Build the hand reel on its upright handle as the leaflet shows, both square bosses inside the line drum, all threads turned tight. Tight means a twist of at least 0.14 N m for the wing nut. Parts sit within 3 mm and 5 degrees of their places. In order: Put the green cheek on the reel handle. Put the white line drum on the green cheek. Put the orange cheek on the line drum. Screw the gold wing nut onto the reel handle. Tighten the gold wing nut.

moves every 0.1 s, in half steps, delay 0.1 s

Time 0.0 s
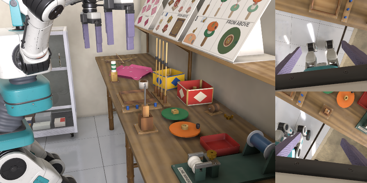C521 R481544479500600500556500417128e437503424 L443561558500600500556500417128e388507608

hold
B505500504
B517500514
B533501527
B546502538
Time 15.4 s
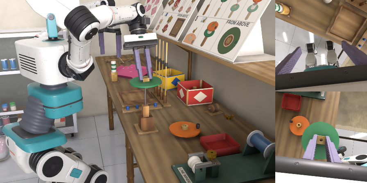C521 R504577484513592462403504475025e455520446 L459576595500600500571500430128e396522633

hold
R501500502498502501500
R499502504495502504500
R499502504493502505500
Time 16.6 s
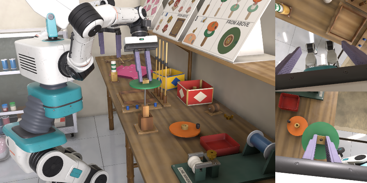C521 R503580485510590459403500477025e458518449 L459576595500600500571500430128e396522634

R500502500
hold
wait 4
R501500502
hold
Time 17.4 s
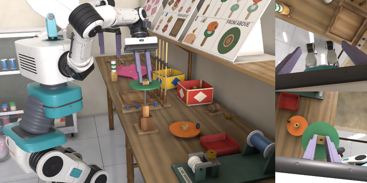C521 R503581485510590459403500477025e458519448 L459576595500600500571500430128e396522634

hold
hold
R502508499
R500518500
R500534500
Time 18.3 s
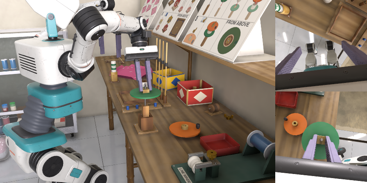C521 R504591485510590458403500477025e461521448 L459576595500600500571500430128e396522634

R500530500
R500520500
R501516502500500500518
hold
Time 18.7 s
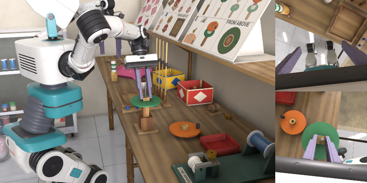C521 R504599485510590459403500477025e464523447 L459576595500600500571500430128e396522634

R500502500
hold
hold
hold
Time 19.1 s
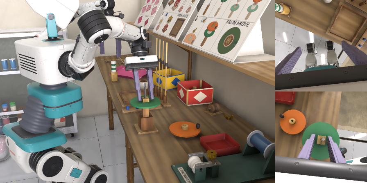C521 R504599485510590458403500477043e464523447 L459576595500600500571500430128e396522634

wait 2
R499496504 L494500506
R498488511503502501500 L485498518
R493480528507506502500 L472496535
R489480546511510502500e511488513 L458494549
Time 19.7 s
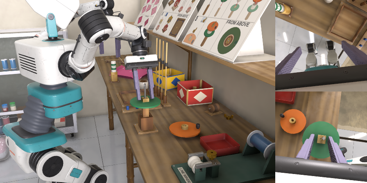C521 R504598486509591459403500477043e465523448 L457576597500600500571500430128e394522635

R488484568518512502500e522486522 L444492564
R486488587522514503500e530488526 L437490575
R484496607527516505500e535490532 L443492568
R488504623533518503535e536490536 L454494556
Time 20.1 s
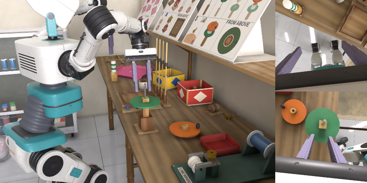C521 R501594501505595470401500486043e469520452 L446574610501600500571499430128e382523646

R490512629537518502500e535492534 L467494539
R493516632539518501500 L480496522
R497522632540518501500 L491500510
R499528632540516499500 L497500503
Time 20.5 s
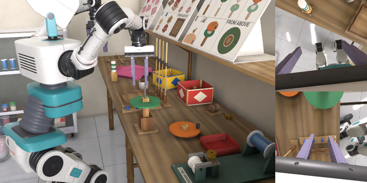C521 R498596528500600494400500499044e477517461 L439573619501600500571499430128e373525651

R500530629539516497500
R502532628541516496500
R504534628542516494500
R509534628542516492500e533502552
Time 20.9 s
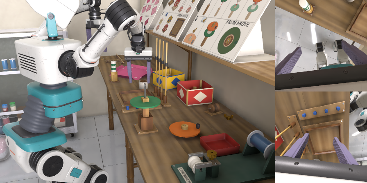C521 R498603557503598522401500512078e484516471 L438573620500600500571500430128e372525651

R510534626542516492500e543516557
R511532623541518490500e539510569
R506526608537516489500e532506574
R498522592531512491500e540528560
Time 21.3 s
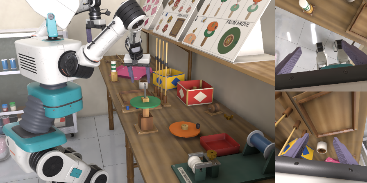C521 R501612587515585550404502527078e494517490 L438573619500600500571500430128e373525651

R499520583527510493500e558564545
R506520578525512493500e560578545
R510516571523512492500
R507512551517508494500
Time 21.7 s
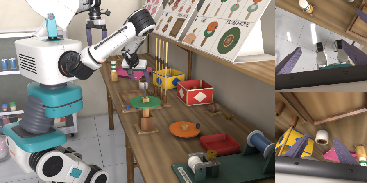C521 R501616603523576561406500534078e503527499 L438573619500600500571500430128e373525651

R504510530
R502506512
hold
R500500500
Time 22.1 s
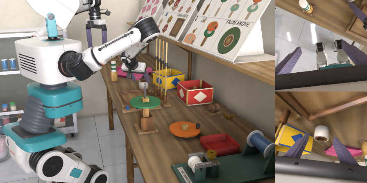C521 R502618610527571566407500538078e506533505 L438573620500600500571500430128e373525651

hold
R503502501
R505508507
R506518517
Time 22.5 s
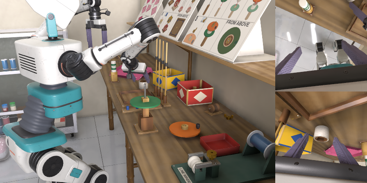C521 R502619611527570566407500538078e506533505 L438573620500600500571500430128e373525651

R509526525
R510530528
R509528526
R508524523500500500460
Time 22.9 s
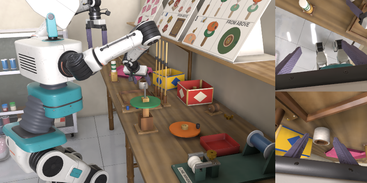C521 R504624616527571566407500538078e508536511 L438573620500600500571500430128e373525651

R507514514501500497460
R504506505502500499460
R500502500500500500500
R500500500500500500460
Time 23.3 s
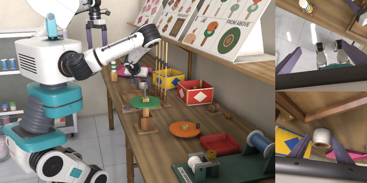C521 R505627619527570566407500538058e509539514 L438573620500600500571500430128e373525651

R500500500500500500490
R500502500500500500490
R500500500500500500490
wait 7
R499492498
R499482496500498500500
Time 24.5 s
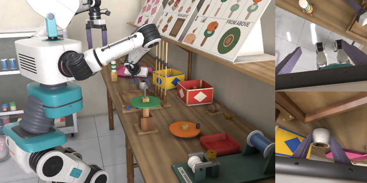C521 R505627619527570566407500538056e509540514 L438573620500600500571500430128e373525651

R499464485500494500500
R498450469498490501500
R497438444498484501500
R496436423498478501500e473460386
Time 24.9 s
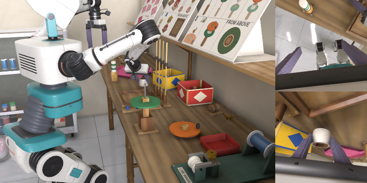C521 R504618613523570567405501532056e505531502 L438573620500600500571500430128e373525651

R495444417500478500500
R496454421500480500500
R498458420497480499500e456486397
R501458417497482499500e464528385
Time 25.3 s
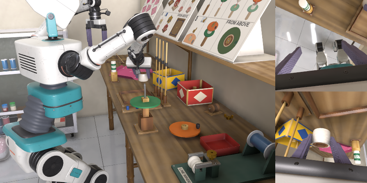C521 R504608598514570570402501519056e500527483 L438573619500600500571500430128e373525651

R500460413498482501500e476582375
R495468425498484501500e483602396
R494480447498488501500e490588436
R499488460498492501500e493572460
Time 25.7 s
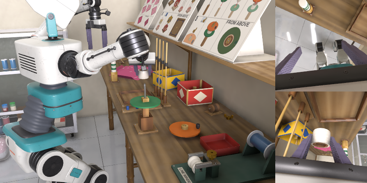C521 R504599580505570571400501506056e493541458 L438573619500600500571500430128e373525651

R500488464498494501500e489552468
R498488465498494501500e480520473
R500488464497492499500e470486474
R501486455497492499500e453462470
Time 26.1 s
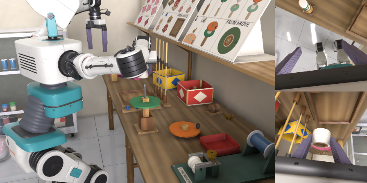C521 R503595572500570571400501500056e491552450 L438573619500600500571500430128e373525651

R502474425498488501500e424446457
R502462398500484500500
R502456385500484500500
R499458382500482500500
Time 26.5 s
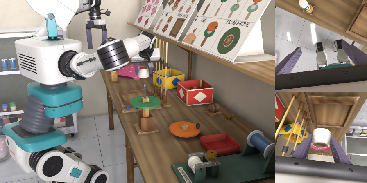C521 R503590557495570571400501491056e475544441 L438573620500600500571500430128e373525651

R499460382498482501500
R500462379498482501500
R500462379498484501500
R502462377498484501500
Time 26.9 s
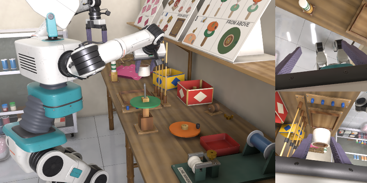C521 R503581531486570570402502479056e458546433 L438573620500600500571500430128e373525651

R502464377496484501500
R500468379496484501500
R499478388498486501500
R499488401498488501500
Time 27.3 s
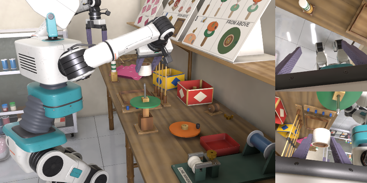C521 R503572504478569569405502468056e452548431 L438573620500600500571500430128e373525651

R500506428496490501500
R499526456496494501500
R499544479
R502554493
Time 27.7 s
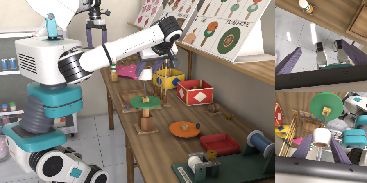C521 R503573488473569567408501462056e451550430 L438573620500600500571500430128e373525651

R502558499
R502556499
R499544498
R499530498
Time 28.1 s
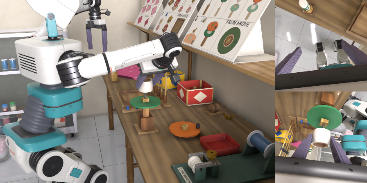C521 R503585487473569567408501462056e449553429 L438573620500600500571500430128e373525651

R500514500
R500504500
hold
hold
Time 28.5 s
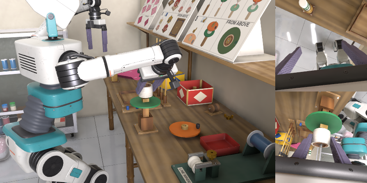C521 R503590487473570566408501462056e448554429 L438573620500600500571500430128e373525651

R500502500501498502500
R498504501
R498510501501498502500
R500514500
R502518499
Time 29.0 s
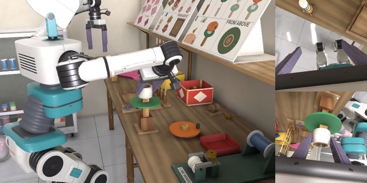C521 R503591487471569566408500460056e449554429 L438573620500600500571500430128e373525651

R500518500
R500514500
R500512500500500500514
R500508500
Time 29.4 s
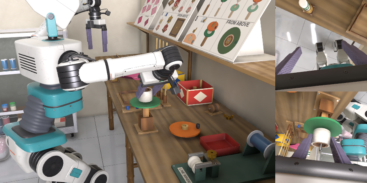C521 R503595487471569566408500460056e449555429 L438573620500600500571500430128e373525651

hold
hold
hold
hold
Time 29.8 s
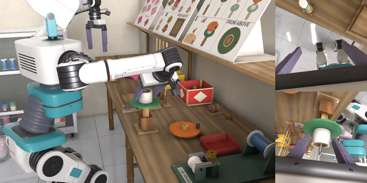C521 R503595487471569566408500460070e449555429 L438573620500600500571500430128e373525651

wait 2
R500490500
R500480500
R501470497
R502464495497498499500
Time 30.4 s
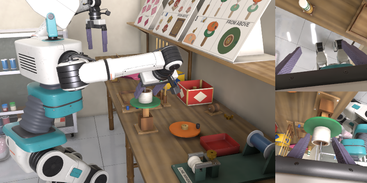C521 R503593487471569566408500460070e449555429 L438573620500600500571500430128e373525651

R505458490494494496500
R507458483490488495500e524480509
R519472474482480491500e536458517
R533490467473474484482e543442525
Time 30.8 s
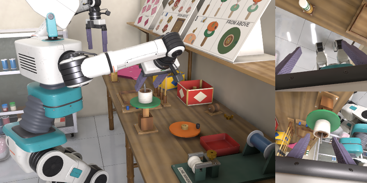C521 R504584485470573562410500456070e452552430 L438573620500600500571500430128e373525651

R550516468464468476500e545436533
R565544473460464471500e542440536
R576566482460462465500e542466530
R585578489461462461500e538494518
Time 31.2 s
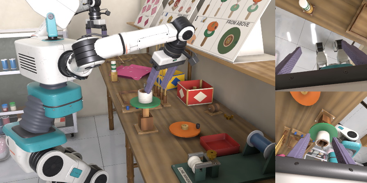C521 R516589478473592530425500433060e464538438 L438573620500600500571500430128e373525651

R587580495465464459500
R585578500471466459500
R573566502479470465500
R558554501486474471500
